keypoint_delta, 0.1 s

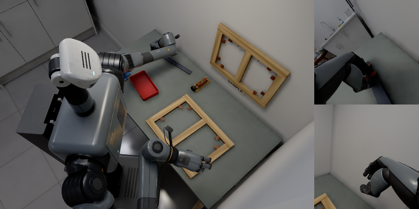R 138 933 270, 54 82 20, 75 -37 -54, 25, tips 17 26 123, 25 67 124, 6 68 124, -13 40 67. L -48 1202 1083, -1 100 -2, 73 -1 -69, 25, tips 17 -26 124, 25 -67 125, 6 -67 124, -13 -40 67. Base. Camera 1226, -4 87 49, 100 5 0

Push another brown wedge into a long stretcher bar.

R500500500t499500500i500500500m500500500r500500500 L500500500497500504503500498t500499500i500501500m500500500r500500500 B500500500
